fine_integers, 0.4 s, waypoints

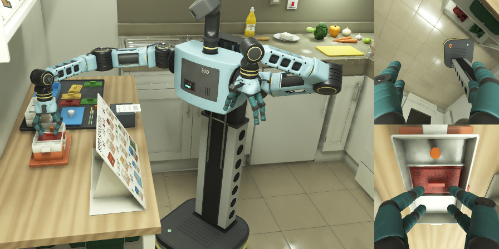R 595 -393 108, 8 10 -99, -77 64 0, 38, tips 19 -27 131, 19 27 131, -19 27 131, -19 -27 131. L 261 309 325, 0 0 -100, -8 -100 0, 112, tips 19 66 131, 19 -66 131, -19 -66 131, -19 66 131. Base. Camera 1303 895 927, -68 -54 -49, -64 77 4
59454,-39252,10815,-12849,27338,864,3838,1862,-2716,13095,1857,2743,13125,-1857,2689,13125,-1857,-2681,13091,26059,30931,32484,-31380,1271,61,11170,1857,6609,13105,1857,-6612,13102,-1857,-6611,13102,-1857,6612,13102,0,0,0

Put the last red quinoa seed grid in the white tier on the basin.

54485,-44222,14587,-12716,27393,844,3861,1862,-2644,13088,1857,2672,13120,-1857,2670,13141,-1857,-2700,13083,26053,30991,32474,-31382,1271,66,11170,1857,6610,13104,1857,-6612,13102,-1857,-6611,13102,-1857,6612,13102,-11,-15,-1
